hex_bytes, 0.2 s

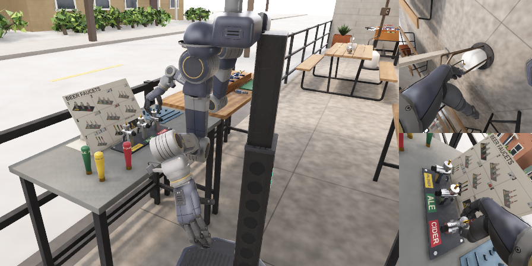R -236 567 1497, 0 100 0, -94 0 -34, 24, tips 13 26 124, 25 65 125, 6 65 125, -10 42 56, -22 42 51. L 33 544 610, 69 69 23, 22 -49 84, 96, tips 15 12 123, 21 -106 124, 4 -106 125, -13 -107 122, -28 -104 102. Base. Camera 682, 1 42 91, 100 -3 0

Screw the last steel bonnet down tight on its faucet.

8047FC7F4803807C39EA780E8537E07F77E47F97FB7DE7F78008008008008008007FE7F7801800800800000800800800800800800800800800800800800800800800800800800
